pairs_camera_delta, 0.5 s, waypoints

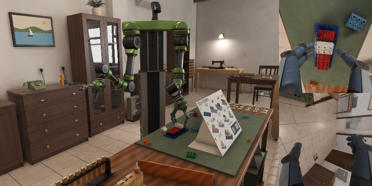R -351 28 1356, -46 67 -58, -33 -74 -59, 126, tips 0 -75 146, 12 74 147, -12 74 147. L 268 193 1345, 0 97 22, 75 15 -65, 58, tips 0 38 145, 12 -37 146, -12 -37 146. Base. Camera 1350, -3 -98 -20

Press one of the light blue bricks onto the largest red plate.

R: position x=+0 y=+0 z=+0 index index_x=+0 index_y=+0 index_z=+0 middle middle_x=+0 middle_y=+0 middle_z=+0 | L: position x=+145 y=-36 z=+67 rotation rx=+0.6 ry=-35.6 rz=-1.3 grip=+1 thumb thumb_x=+0 thumb_y=+0 thumb_z=+0 index index_x=+0 index_y=-1 index_z=+0 middle middle_x=+0 middle_y=-1 middle_z=+0 | base forward=+0 left=+0 turn_left=+0.0
